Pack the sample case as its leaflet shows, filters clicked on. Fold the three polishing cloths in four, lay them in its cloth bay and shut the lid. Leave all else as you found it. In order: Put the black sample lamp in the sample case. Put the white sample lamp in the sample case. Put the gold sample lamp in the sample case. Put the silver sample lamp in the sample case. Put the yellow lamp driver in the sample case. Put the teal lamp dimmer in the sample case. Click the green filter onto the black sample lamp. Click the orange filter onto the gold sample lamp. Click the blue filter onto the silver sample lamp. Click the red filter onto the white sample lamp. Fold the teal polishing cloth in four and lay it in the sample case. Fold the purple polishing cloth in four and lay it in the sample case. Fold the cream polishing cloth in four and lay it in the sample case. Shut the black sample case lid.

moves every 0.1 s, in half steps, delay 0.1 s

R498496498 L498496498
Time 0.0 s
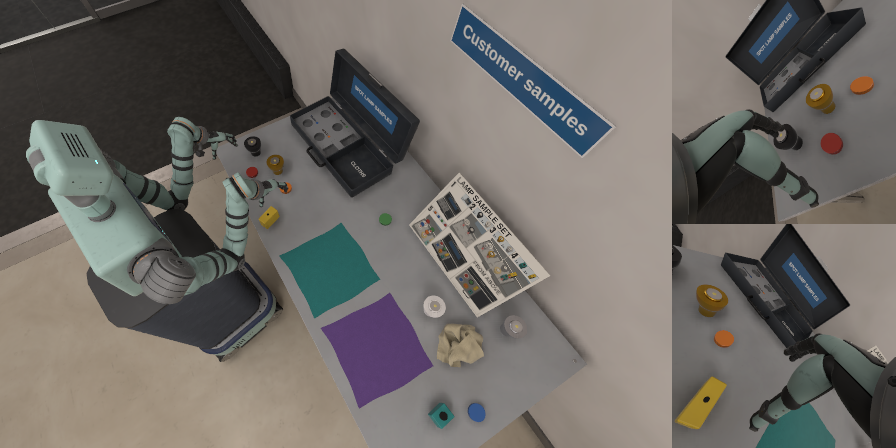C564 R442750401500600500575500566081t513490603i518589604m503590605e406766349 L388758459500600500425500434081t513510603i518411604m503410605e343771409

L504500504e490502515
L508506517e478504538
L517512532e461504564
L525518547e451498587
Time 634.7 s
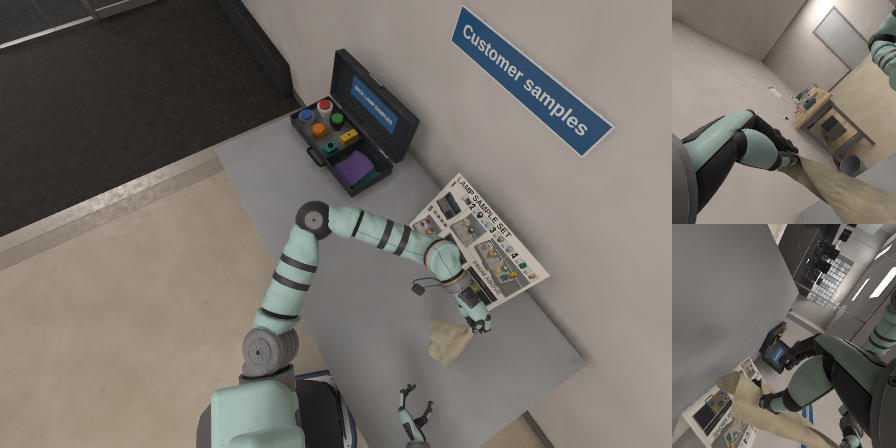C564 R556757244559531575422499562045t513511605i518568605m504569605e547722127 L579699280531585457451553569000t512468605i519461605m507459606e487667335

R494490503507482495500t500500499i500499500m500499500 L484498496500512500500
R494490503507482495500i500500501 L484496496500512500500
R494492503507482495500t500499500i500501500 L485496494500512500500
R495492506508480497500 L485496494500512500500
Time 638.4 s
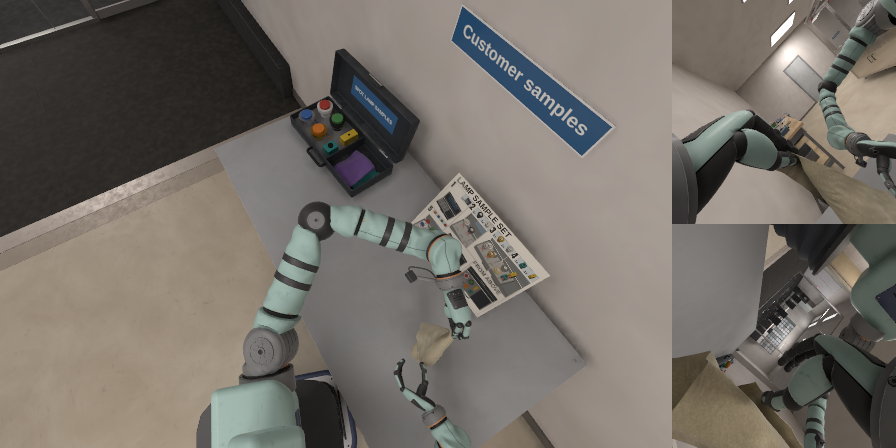C564 R551750265512509599401501512041t513513604i518566606m503566605e554719152 L568699277515585450475553581000t512467605i519461604m507459606e488669336

R502496516
R502496516
R503496514
R503496512
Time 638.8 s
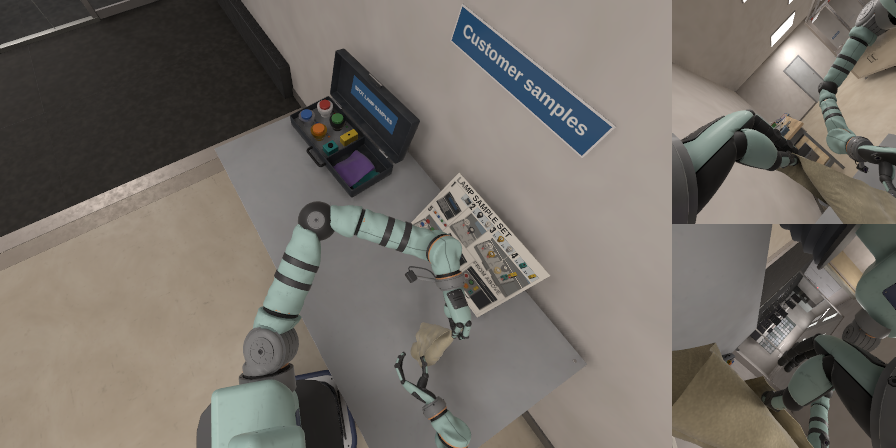C564 R552750269512509599401501512041t513513604i518566606m503566605e554719156 L568699277515585450475553581000t512467605i519461604m507459606e488669336

R503496508
R502498504
hold
hold
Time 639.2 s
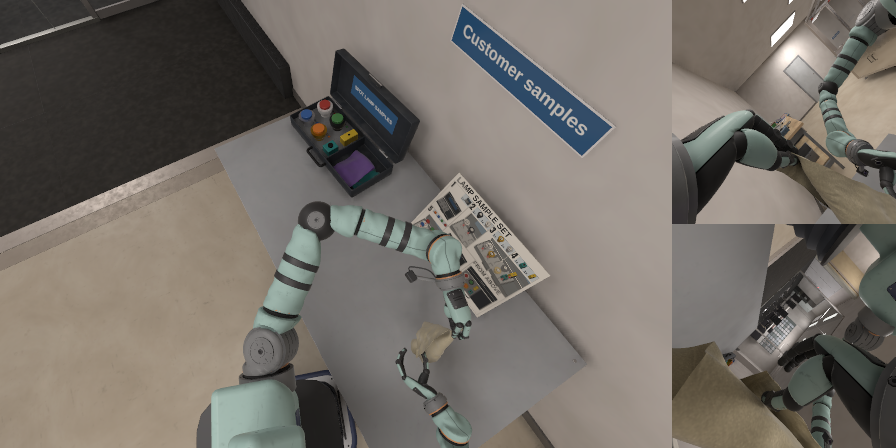C564 R553750271512509599401501512041t513513604i518566606m503566605e554719158 L568699277515585450475553581000t512467605i519461604m507459606e488669336

hold
hold
hold
hold
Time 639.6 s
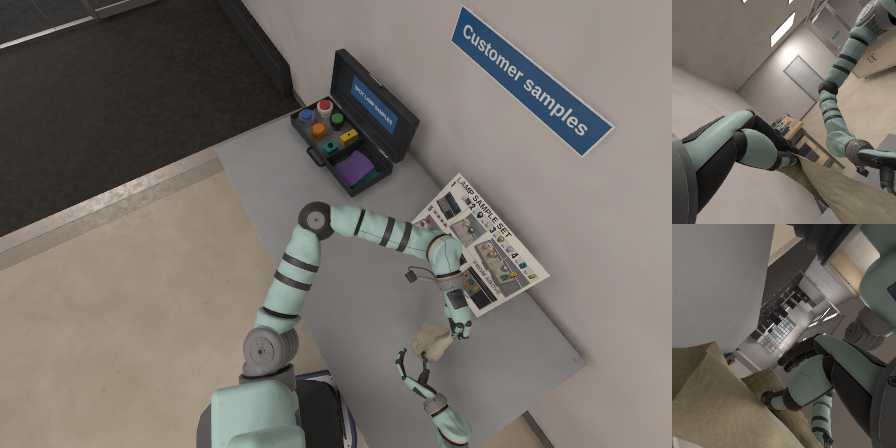C564 R553750271512509599401501512041t513513604i518566606m503566605e554719158 L568699277515585450475553581000t512467605i519461604m507459606e488669336

hold
hold
hold
hold
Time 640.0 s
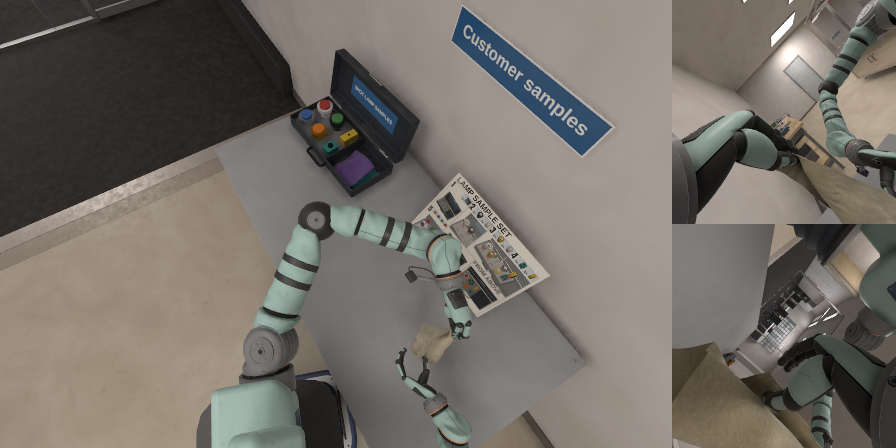C564 R553750271512509599401501512041t513513604i518566606m503566605e554719158 L568699277515585450475553581000t512467605i519461604m507459606e488669336

hold
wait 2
R498496498t500502500i500498500m500498500
R500496498t500503500i500497500m500499500
R502496498t500509499i500493499m500497499
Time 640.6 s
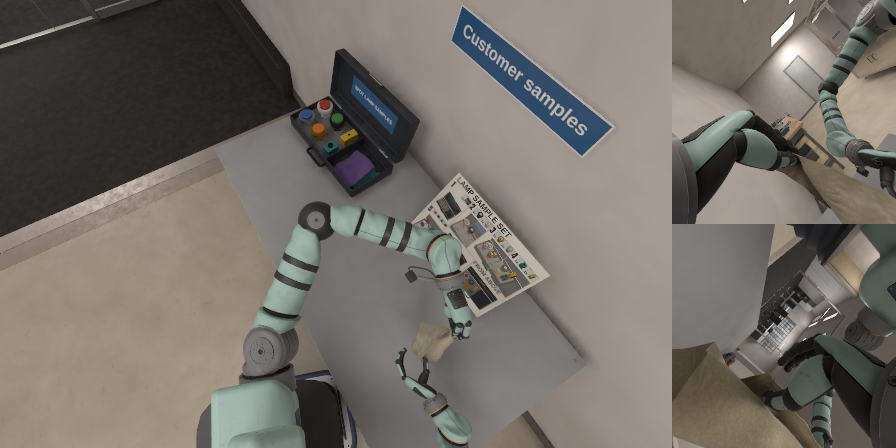C564 R553750271512509599401501512039t513514604i518565606m503565605e554719158 L568699277515585450475553581000t512467605i519461604m507459606e488669336

Rt500504500i500495500m500495500
R500498500t500504500i500496500
R502498500t499502500i500496500m500496500
Rt500501500i500499500m500498500
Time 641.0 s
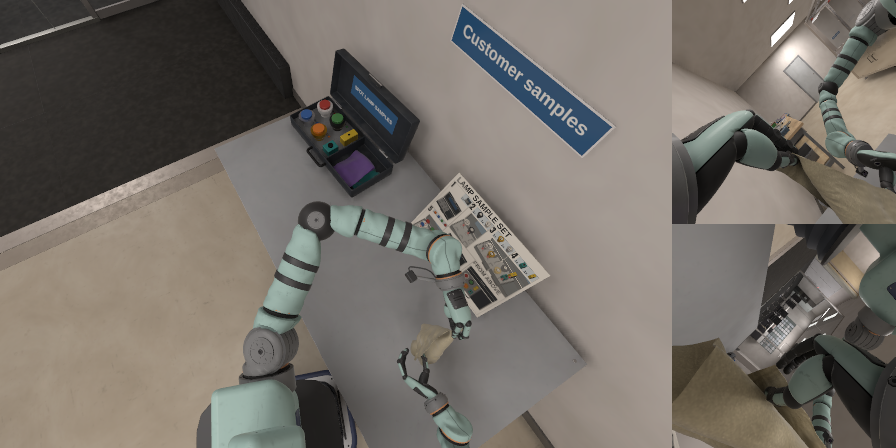C564 R553750271512509599401500512028t513519604i518559605m504561605e554719159 L568699277515585450475553581000t512467605i519461604m507459606e488669336

R502496498t500504499i500496499
Rt500501500i500498500m500498500
R500498498t500503500i500495500m500495500
R500498496
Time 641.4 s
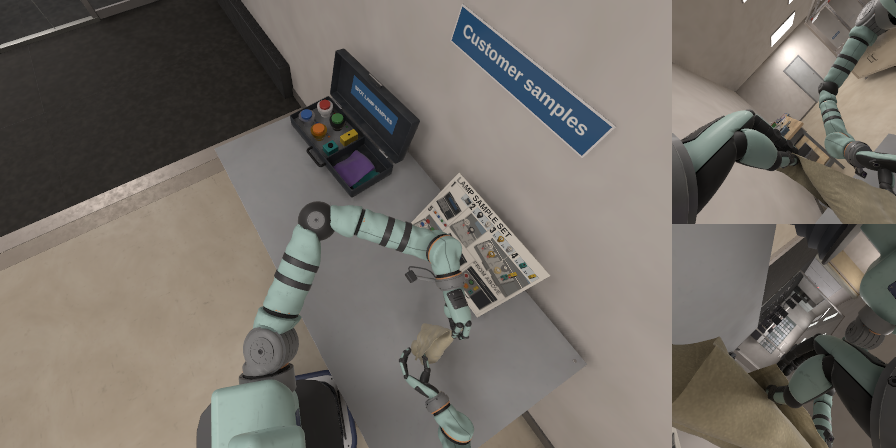C564 R554750271512509599401501512023t513522604i518556605m504559605e554719159 L568699277515585450475553581000t512467605i519461604m507459606e488669336

R500496496t500503500i500495500m500495500
R502496496t500503500i500495500m500495500
Ri500495500m500495500
R502496498t500503500i500495500m500495500
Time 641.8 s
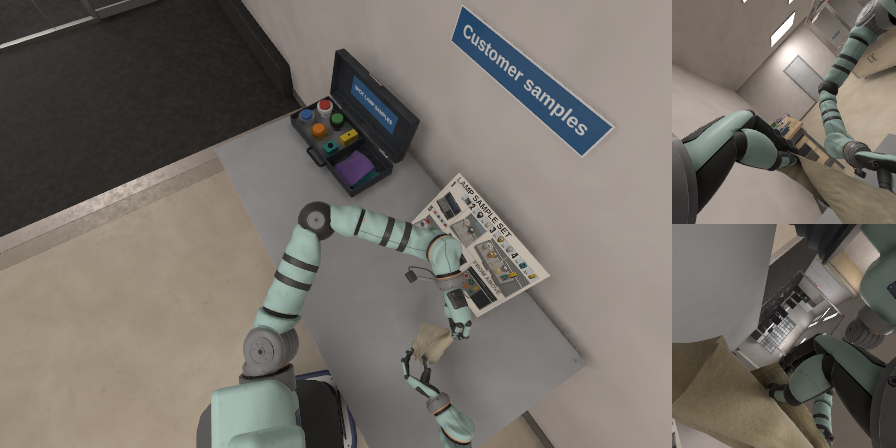C564 R555750271512509599401501512014t513524604i518550605m504552605e554719159 L568699277515585450475553581000t512467605i519461604m507459606e488669336

R502496498t500503500i500495500m500495500
Rt500503500i500494500m500495500
R498498496t499503500i500494499m500495500
Rt499503501i500494499m500495500
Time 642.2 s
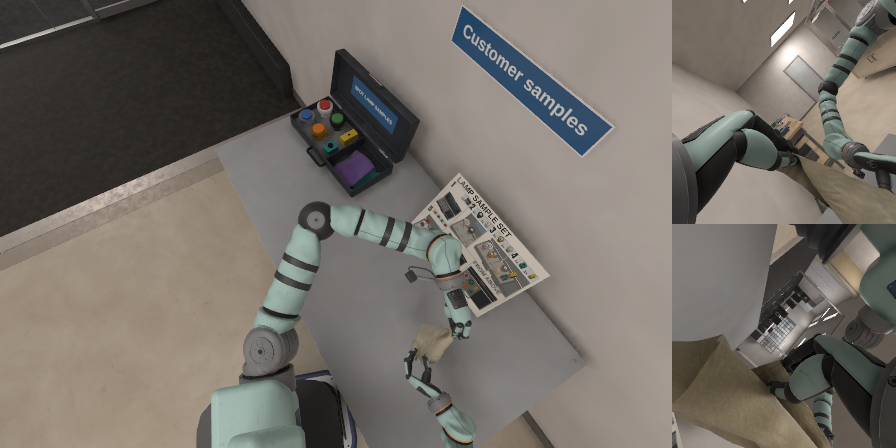C564 R555750271512509599401501512005t513528604i518544606m504546605e554719159 L568699277515585450475553581000t512467605i519461604m507459606e488669336

Rt500504500i500495498m500495500
Rt500505500m500495500
Rt500506500m500495500
Rt500506500
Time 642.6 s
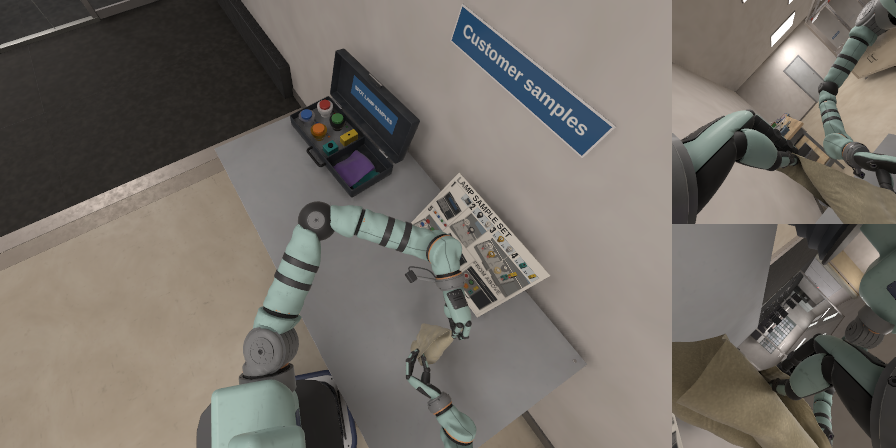C564 R555750271512509599401501512000t512530605i518540605m504541606e554719159 L568699277515585450475553581000t512467605i519461604m507459606e488669336

Rt500507500
Rt501503499
R498496498
hold
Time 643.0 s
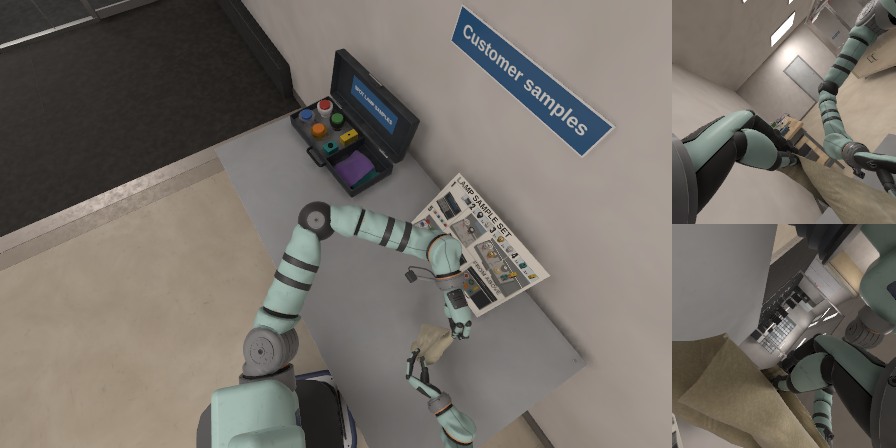C564 R555750271512509599401501512000t512531606i518541605m503540606e554719159 L568699277515585450475553581000t512467605i519461604m507459606e488669336

Rt501512497i499498499m500496498
Rt502519494i499494498m501494497
Rt503526490i498490495m501492495
hold
